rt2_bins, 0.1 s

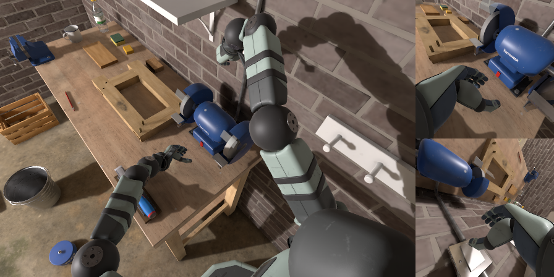R 604 -414 403, 7 -80 -59, 77 42 -48, 50, tips 13 8 105, 18 71 106, 3 71 105, -10 71 102. L 564 -157 111, -40 -71 -58, -92 29 28, 49, tips 12 -8 104, 18 -70 105, 4 -70 105, -10 -71 102. Camera 181 88 856, 43 -39 -81, -65 -76 2

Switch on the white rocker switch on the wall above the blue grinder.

0 128 123 127 120 130 132 95 128 128 128 128 128 128 128 128 128 128 128 128 127 120 128 125 142 147 98 128 128 128 128 128 128 128 128 128 128 128 128
